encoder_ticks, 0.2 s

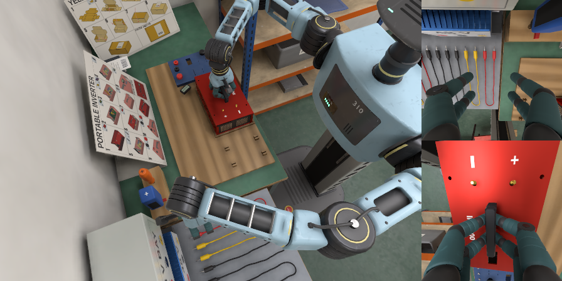R joints 94 81 -96 126 -89 90 -137, 366 -311 98, -6 0 -100, 100 2 -6, 0, tips 19 -7 129, 19 4 128, -19 5 128, -19 -7 130. L joints 100 14 -95 51 -81 94 -52, 601 116 182, 0 0 -100, 2 -100 0, 60, tips 19 38 131, 19 -38 131, -19 -38 131, -19 37 131. Torso joints 680. Base. Camera 563 249 896, -9 -43 -90, -94 33 -6
3121,2974,953,3484,1039,3076,494,0,19,-7,129,19,4,128,-19,5,128,-19,-7,130,3190,2207,968,2626,1127,3123,1454,60,19,38,131,19,-38,131,-19,-38,131,-19,37,131,680,0,0,2048

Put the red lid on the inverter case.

3121,2975,953,3484,1038,3076,493,0,19,-2,126,19,-5,124,-19,-5,124,-19,5,123,3190,2208,968,2627,1127,3123,1454,60,19,38,131,19,-38,131,-19,-38,131,-19,37,131,680,0,0,2048
